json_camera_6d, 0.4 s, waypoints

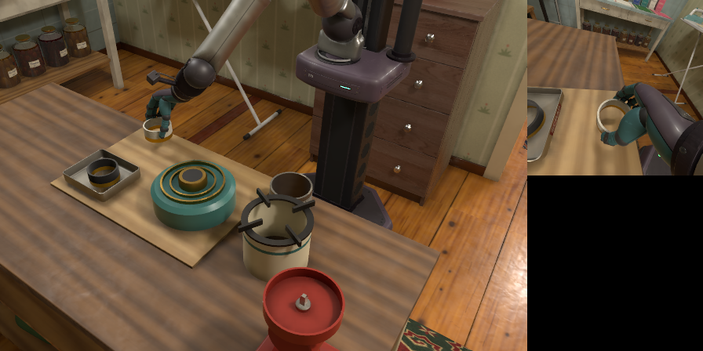R -295 -136 1269, -33 84 42, -53 -54 65, 70, tips 15 5 124, 21 90 125, 4 91 125, -13 86 122, -28 87 109. Camera 771, 2 -78 -63
{"arm": {"position": [-0.295, -0.136, 1.269], "rotation": [-0.780, 0.012, -0.626, -0.534, -0.535, 0.654], "gripper": 0.070, "thumb": [0.015, 0.005, 0.124], "index": [0.021, 0.090, 0.125], "middle": [0.004, 0.091, 0.125], "ring": [-0.013, 0.086, 0.122], "little": [-0.028, 0.087, 0.109]}}

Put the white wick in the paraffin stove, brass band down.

{"arm": {"position": [-0.220, -0.106, 1.115], "rotation": [-0.624, 0.130, -0.771, -0.735, -0.434, 0.522], "gripper": 0.055, "thumb": [0.015, 0.009, 0.125], "index": [0.021, 0.088, 0.126], "middle": [0.004, 0.089, 0.125], "ring": [-0.013, 0.085, 0.122], "little": [-0.028, 0.087, 0.109]}}
